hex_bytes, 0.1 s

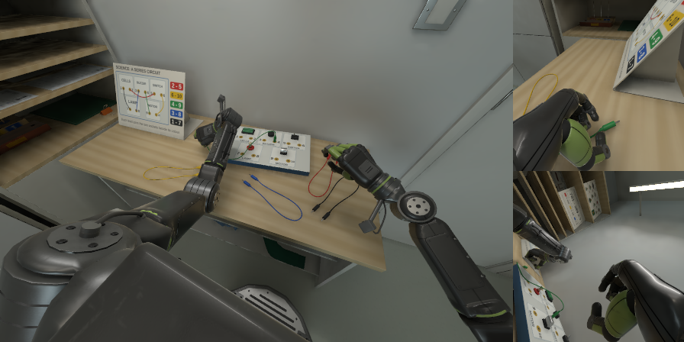R 206 351 367, -37 47 80, -55 -80 21, 9, tips 17 30 106, 18 65 107, 6 43 74, -10 40 66, -22 39 59. L -226 490 643, -15 83 53, 97 1 26, 9, tips 17 -29 106, 18 -64 108, 6 -43 74, -10 -40 66, -22 -39 60. Base. Head 26 48. Camera 537, 0 74 67, 100 0 0

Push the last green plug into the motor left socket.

800800800800800800E728008008008008008008008008008008008008008008007ED7FB80D800800800E6F800800800800800800800800800800800800800800800800800800800800
